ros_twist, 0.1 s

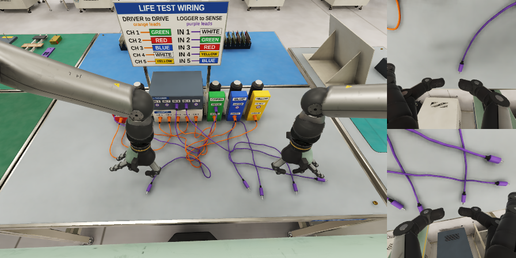R 375 -367 75, -22 -10 -97, -4 -99 12, 23, tips 0 -22 129, 23 102 129, 0 20 131, -23 100 131. L 387 176 88, -18 18 -97, -27 -95 -13, 23, tips 0 21 129, 23 -102 129, 0 -20 130, -23 -101 131. Base. Head -2 53. Camera 129 -3 694, 60 -2 -80, -3 -100 0

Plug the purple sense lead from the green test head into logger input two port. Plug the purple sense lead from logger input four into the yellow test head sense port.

right_twist: {linear: {x: -0.061, y: -0.127, z: -0.086}, angular: {x: 0.08, y: 0.04, z: 0.29}}
right_gripper: {position: 0.023}
right_thumb: {thumb_x: 0.000, thumb_y: 0.000, thumb_z: 0.000}
right_index: {index_x: 0.000, index_y: 0.000, index_z: 0.000}
right_middle: {middle_x: 0.000, middle_y: 0.000, middle_z: 0.000}
right_ring: {ring_x: 0.000, ring_y: 0.000, ring_z: 0.000}
left_twist: {linear: {x: -0.044, y: -0.041, z: -0.124}, angular: {x: -0.08, y: 0.08, z: -0.61}}
left_gripper: {position: 0.023}
left_thumb: {thumb_x: 0.000, thumb_y: 0.000, thumb_z: 0.000}
left_index: {index_x: 0.000, index_y: 0.000, index_z: 0.000}
left_middle: {middle_x: 0.000, middle_y: 0.000, middle_z: 0.000}
left_ring: {ring_x: 0.000, ring_y: 0.000, ring_z: 0.000}
cmd_vel: {linear: {x: 0.000, y: 0.000}, angular: {z: 0.00}}
head: {pan: 0.00, tilt: 0.00}
